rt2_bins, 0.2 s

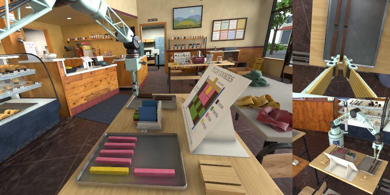R 826 577 63, 0 0 -100, -57 -82 0, 12. Base. Camera 489 -356 367, 38 86 -33, 90 -42 -5

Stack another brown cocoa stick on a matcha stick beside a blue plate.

0 125 122 130 128 128 128 240 128 128 128
